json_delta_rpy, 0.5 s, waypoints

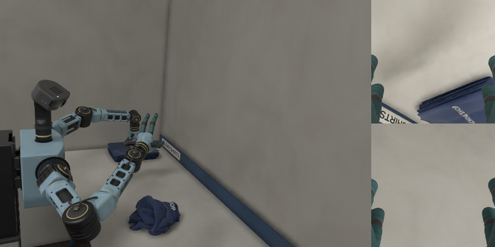R 474 -147 1337, 64 72 27, -32 -7 95, 112, tips 19 -66 131, 19 66 131, -19 66 131, -19 -66 131. L 604 489 1011, 12 17 -98, -81 59 0, 112, tips 19 66 131, 19 -66 131, -19 -66 131, -19 66 131. Base. Camera -16 -1368 1750, 44 85 -27, 90 -44 9

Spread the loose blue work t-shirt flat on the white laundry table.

{"right": {"position": {"x": -121.6, "y": 149.9, "z": -171.1}, "rotation": {"roll": -22.4, "pitch": 16.1, "yaw": 46.7}, "thumb": {"thumb_x": 0.0, "thumb_y": 0.2, "thumb_z": 0.1}, "index": {"index_x": 0.0, "index_y": -0.2, "index_z": 0.1}, "middle": {"middle_x": 0.0, "middle_y": -0.2, "middle_z": 0.1}, "ring": {"ring_x": 0.0, "ring_y": 0.4, "ring_z": 0.2}}, "left": {"position": {"x": 0.1, "y": 0.5, "z": -0.3}}, "base": {"forward": 0.1, "left": 0.0, "turn_left": 0.0}}
